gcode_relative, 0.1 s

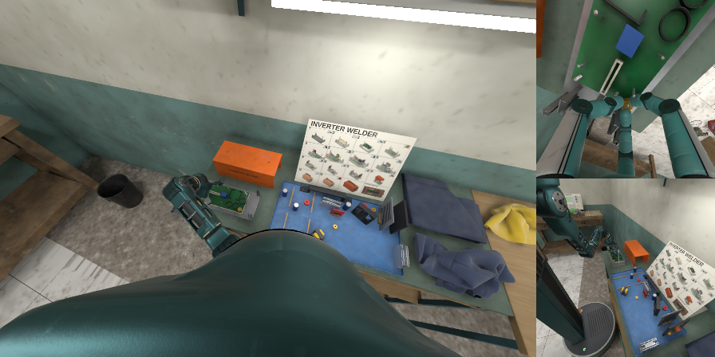R 395 360 40, 6 8 -99, -99 11 -5, 13, tips 0 -12 150, 14 8 151, -14 8 151. Base. Camera 98 13 764, 53 10 -84, 19 -98 0

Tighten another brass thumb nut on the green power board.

G91 G1 X0.0 Y0.0 Z0.0 A0.0 B0.0 C1.4 S0.0
M100 (thumb) 0.0 -5.1 2.7
M100 (index) 5.9 4.0 2.9
M100 (middle) -5.8 3.9 2.8
